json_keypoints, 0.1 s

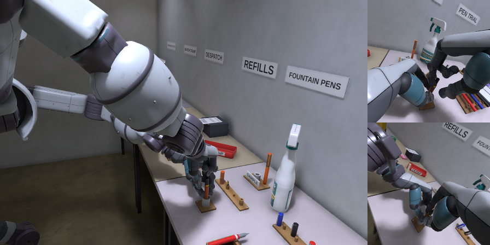R 535 -614 109, 7 1 -100, 99 11 7, 4, tips 21 40 153, 24 76 155, 9 54 90. L 555 -614 58, -31 -70 -64, -91 41 -1, 0, tips 21 -44 153, 26 -71 155, 9 -56 78. Camera 26 -1035 559, 66 66 -36, 72 -69 3
{"right": {"points": [526.4, -614.7, 228.3, 523.2, -615.0, 107.7, 547.3, -612.5, 109.5], "thumb": [21.3, 40.2, 153.0], "index": [24.1, 75.7, 154.7], "middle": [8.8, 54.1, 90.2]}, "left": {"points": [592.8, -529.8, 135.0, 546.4, -609.6, 57.7, 564.6, -617.9, 57.9], "thumb": [21.4, -44.1, 153.0], "index": [25.6, -71.2, 155.3], "middle": [8.6, -55.6, 78.4]}}

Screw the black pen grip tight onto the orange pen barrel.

{"right": {"points": [529.1, -624.5, 227.3, 525.6, -624.6, 106.7, 549.7, -622.0, 108.5], "thumb": [21.0, 40.3, 153.0], "index": [23.1, 76.7, 154.8], "middle": [8.0, 54.1, 92.0]}, "left": {"points": [593.3, -530.2, 134.4, 547.0, -610.0, 57.1, 565.2, -618.3, 57.3], "thumb": [23.6, -63.5, 145.9], "index": [28.2, -50.2, 147.2], "middle": [8.6, -55.6, 78.3]}}
